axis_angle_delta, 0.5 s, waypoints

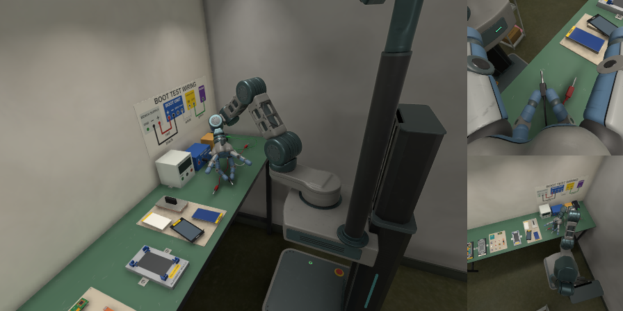R 451 23 56, -45 54 -71, 86 6 -50, 121, tips 0 -126 136, 126 0 136, 0 14 159, -22 0 161. Base. Camera 6 752 635, 42 -76 -49, -89 -44 -9

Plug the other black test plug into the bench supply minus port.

gripper: 10.6; thumb: 0.0 0.0 0.0; index: 0.0 0.0 0.0; middle: -0.1 -0.7 -0.3; ring: 1.4 0.0 -0.6
